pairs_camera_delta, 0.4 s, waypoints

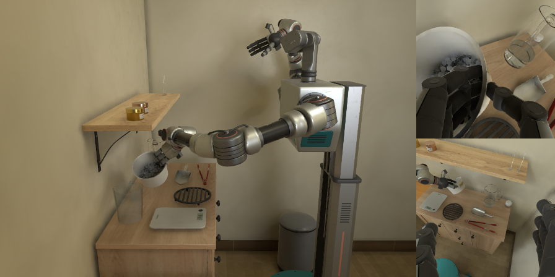R 261 -460 1758, -81 58 -5, -32 -37 87, 126, tips 0 -75 145, 23 74 147, 0 74 147, -23 74 147. L -213 90 1526, -53 43 73, 60 -42 68, 0, tips 0 7 141, 23 -11 146, 0 -7 145, -23 -8 145. Base. Camera 677, -1 -97 -26

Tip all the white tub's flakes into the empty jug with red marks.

R: position x=+0 y=+0 z=+0 | L: position x=-41 y=-32 z=-53 rotation rx=+10.7 ry=-1.9 rz=-3.4 thumb thumb_x=+0 thumb_y=-21 thumb_z=-12 index index_x=+0 index_y=+18 index_z=-8 middle middle_x=+0 middle_y=+12 middle_z=-5 ring ring_x=+0 ring_y=+10 ring_z=-4 | base forward=+0 left=+0 turn_left=+0.0
